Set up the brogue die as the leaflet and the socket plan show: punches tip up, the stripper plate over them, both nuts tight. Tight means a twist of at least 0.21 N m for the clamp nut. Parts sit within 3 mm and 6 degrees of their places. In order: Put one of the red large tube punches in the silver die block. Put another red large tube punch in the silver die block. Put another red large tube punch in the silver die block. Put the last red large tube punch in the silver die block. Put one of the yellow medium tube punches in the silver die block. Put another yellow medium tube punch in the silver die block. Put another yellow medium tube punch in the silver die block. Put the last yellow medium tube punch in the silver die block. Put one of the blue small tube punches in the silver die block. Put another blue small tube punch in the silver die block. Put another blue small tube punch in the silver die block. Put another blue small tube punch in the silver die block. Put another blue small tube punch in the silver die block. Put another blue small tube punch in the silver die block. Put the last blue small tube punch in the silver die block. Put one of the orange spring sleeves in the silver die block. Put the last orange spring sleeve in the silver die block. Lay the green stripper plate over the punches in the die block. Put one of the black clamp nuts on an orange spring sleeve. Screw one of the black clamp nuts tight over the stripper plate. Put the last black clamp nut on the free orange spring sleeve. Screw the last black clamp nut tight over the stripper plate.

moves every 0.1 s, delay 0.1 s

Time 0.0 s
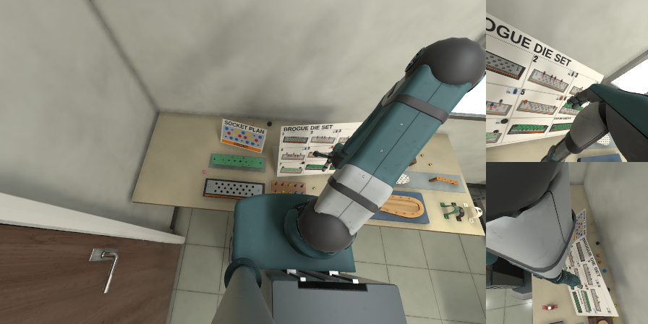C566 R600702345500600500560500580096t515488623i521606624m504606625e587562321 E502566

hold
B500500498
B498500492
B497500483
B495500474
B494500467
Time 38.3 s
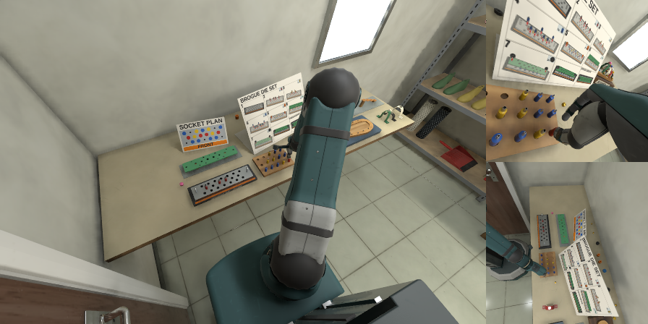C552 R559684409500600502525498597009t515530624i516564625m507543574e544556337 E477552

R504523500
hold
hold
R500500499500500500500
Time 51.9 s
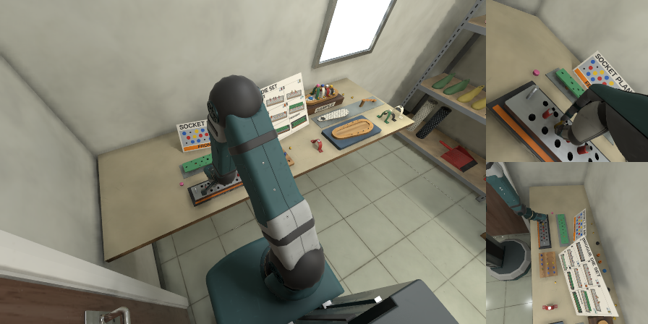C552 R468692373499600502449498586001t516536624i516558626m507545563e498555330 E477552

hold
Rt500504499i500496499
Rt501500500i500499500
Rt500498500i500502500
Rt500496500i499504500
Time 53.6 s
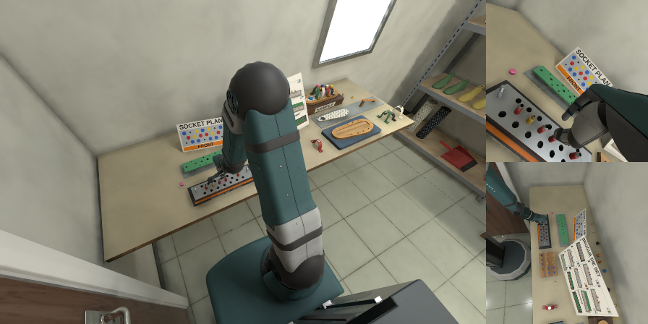C552 R480680380499600502460497592008t515530624i516564626m506542572e509547324 E477552

R553500528500514500500m500501501
R554500528500514500500m500501501
R554500528500514499500
R554501528500513499500
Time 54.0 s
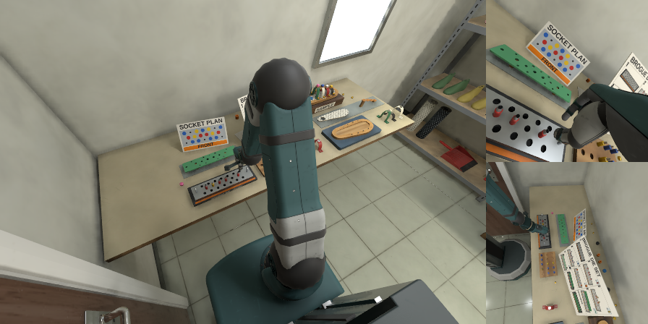C552 R498680389499600502477498597009t515530624i516564626m506543574e518547328 E477552

R554501528501513499500
R554500528501512499500
R555500527500512499500
R554501527500512500500
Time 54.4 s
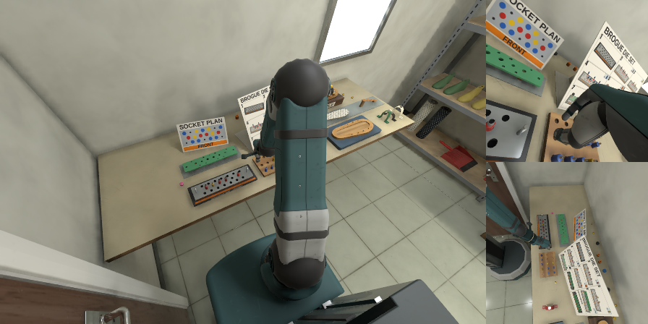C552 R522680402499600502498497600009t515530624i516564626m506543574e528550332 E477552

R546510523500510500500
R533525516501506499500
R520533509501503499500
R509531504
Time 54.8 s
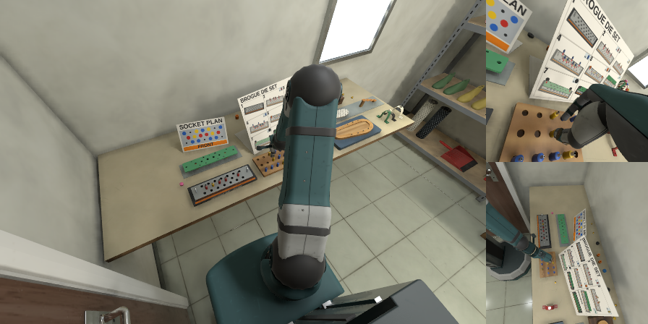C552 R538683410499600502510498599009t515530624i516564626m506543574e536556338 E477552

R503521501
R501510499
hold
hold
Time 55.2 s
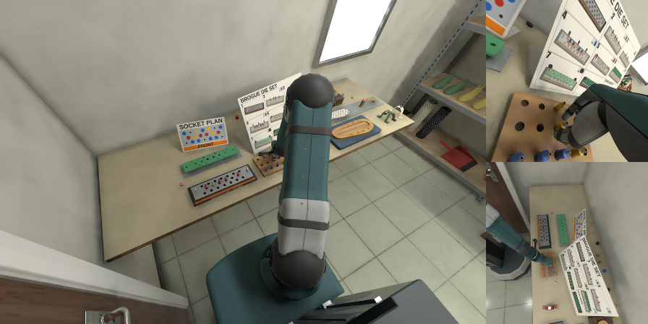C552 R542694412500600503512497599009t515530624i516564626m506543574e537562344 E477552

hold
Rt500504501i500494500
hold
Rt500505500i500493500
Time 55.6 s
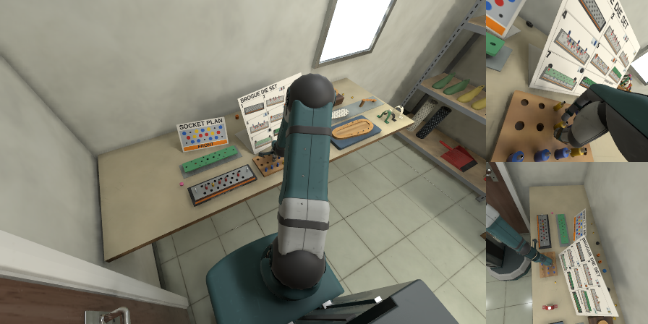C552 R542694412500600503512497599006t515532625i516562626m506543574e537562344 E477552

Rt500506500i501493500
Rt500503499i500497499
Rt500505498i501494497m500500499
Rt501509497i502491496m500500497
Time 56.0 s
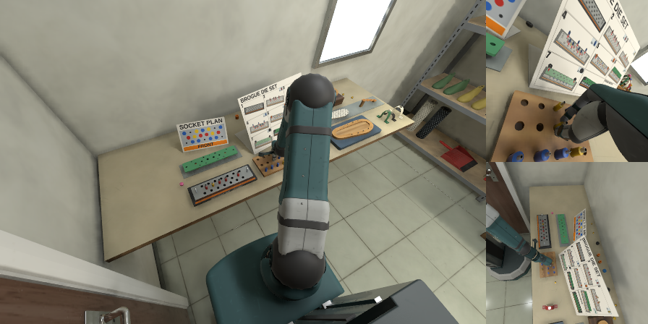C552 R542694412500600503512497599002t515534625i516558626m506543574e537562344 E477552

hold
R500493500m500500497
R500480500m500500497
R496466499m500500497
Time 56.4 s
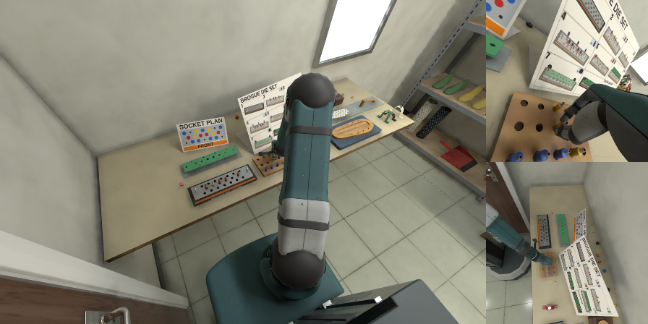C552 R542693411500600503512497599000t515535625i517557625m506544571e537562343 E477552

R489456495500498500500
R477461490500495500500m500500497
R463476483499492500500
R453491479499490500500m500500497
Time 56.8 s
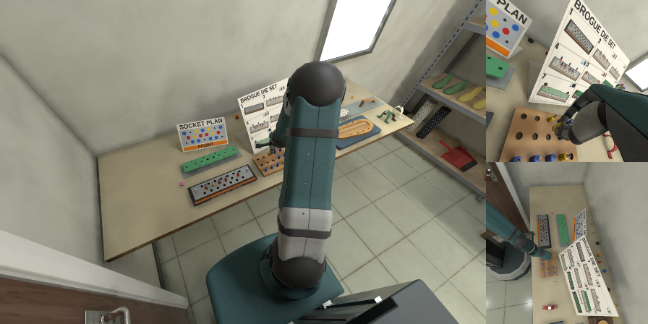C552 R537678410500600503509497600000t515535625i517557625m506544568e534551333 E477552

R448498477499489500500
R447499476500488500500m500500497
R446500476500487500500
R446500477500487500500
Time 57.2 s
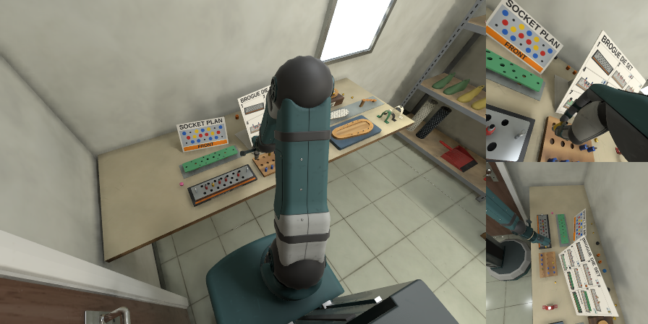C552 R518675401500600503493497600001t515535625i517557625m506544565e526547328 E477552

R446501476500487501500t502509497m500501499
R446500476499487501500
R445500476499487501500
R445500476500486501500
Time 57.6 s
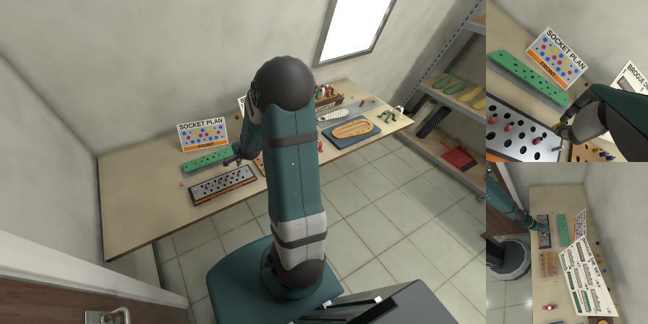C552 R494675390500600502473498596001t516535624i517557625m506545563e518545324 E477552

R445502476500486501500
R451509478500488501500
R460521482499490501500
R473528488500493500500
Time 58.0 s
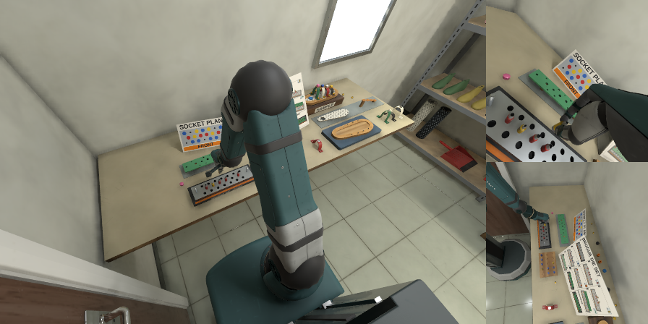C552 R475678382499600503456497590001t516535624i517557625m506545563e509546322 E477552

R485528494
R494520497
hold
R499502499
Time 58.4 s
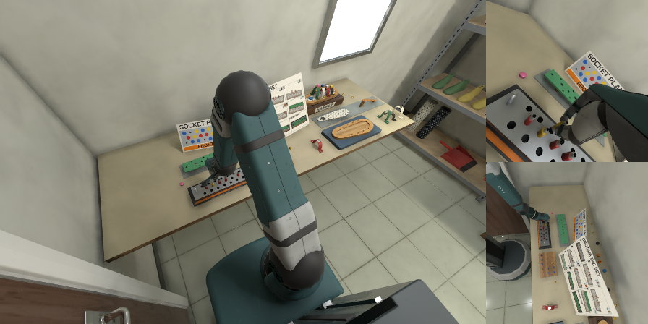C552 R469687379499600502452497588001t516535624i517557625m506545563e502553328 E477552

hold
R500500500
R500501501
R501503501
R501504501
